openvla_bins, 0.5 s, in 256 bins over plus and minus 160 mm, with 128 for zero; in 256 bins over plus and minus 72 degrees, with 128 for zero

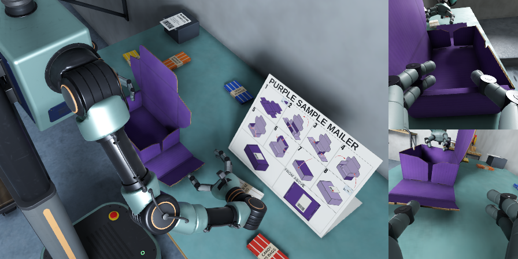R 34 115 1325, -54 -51 67, 78 -60 17, 94, tips 0 -57 146, 12 55 146, -12 55 147. L -250 -101 1472, 60 77 -21, -80 54 -27, 50, tips 0 34 145, 12 -33 146, -12 -33 147. Base. Camera 1150, 0 -64 -77

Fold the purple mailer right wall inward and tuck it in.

106 104 122 92 97 171 172 128 131 128 128 124 129 128 125 128 128 128 128 128 128 128 104 128 128 128 128 128 128 128 128 128 128 128 128
